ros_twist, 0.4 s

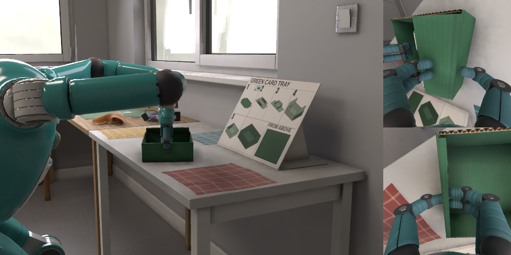R 515 -23 38, -1 -1 -100, 32 95 -1, 4, tips 0 -13 129, 12 9 129, -12 9 129. L 579 161 68, -17 -54 -83, 27 78 -56, 46, tips 0 32 129, 12 -32 131, -12 -32 131. Base. Camera 65 -1405 365, 36 92 -17, 93 -36 -1

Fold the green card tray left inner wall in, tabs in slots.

right_twist: {linear: {x: 0.000, y: 0.000, z: 0.000}, angular: {x: 0.00, y: 0.00, z: 0.00}}
right_gripper: {position: 0.000}
right_thumb: {thumb_x: 0.000, thumb_y: 0.000, thumb_z: 0.000}
right_index: {index_x: 0.000, index_y: 0.000, index_z: -0.003}
right_middle: {middle_x: 0.000, middle_y: 0.000, middle_z: 0.000}
left_twist: {linear: {x: 0.002, y: -0.002, z: -0.006}, angular: {x: 0.09, y: -0.02, z: 0.00}}
left_gripper: {position: 0.044}
left_thumb: {thumb_x: 0.000, thumb_y: 0.000, thumb_z: 0.000}
left_index: {index_x: 0.000, index_y: 0.002, index_z: -0.001}
left_middle: {middle_x: 0.000, middle_y: 0.003, middle_z: -0.002}
cmd_vel: {linear: {x: 0.000, y: 0.000}, angular: {z: 0.000}}
